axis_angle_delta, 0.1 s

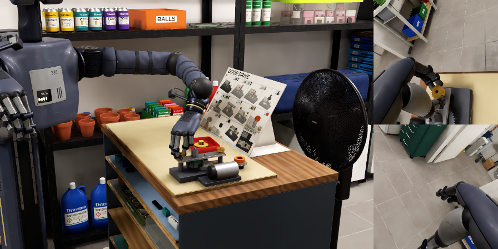R 454 -353 306, 0 0 -100, 100 0 0, 96, tips 15 -12 123, 21 106 124, 4 106 125, -13 107 122, -28 104 102. L 514 183 96, 1 0 -100, -7 100 0, 18, tips 15 -31 124, 24 -64 125, 6 -63 126, -10 -43 56, -22 -42 51. Base. Camera 1283 -882 590, -55 78 -29, 82 58 0

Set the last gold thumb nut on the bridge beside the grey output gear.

right position: 0.0 0.0 0.0
left position: 0.0 0.0 -0.2; rotation: 0.00 0.00 -1.00 27.0; gripper: 0.3; thumb: 0.1 -1.2 -0.3; index: -0.1 0.8 -0.2; middle: 0.0 0.6 -0.2; ring: 0.0 0.0 0.0; little: 0.0 0.0 0.0
base: 0.0 0.0 0.0
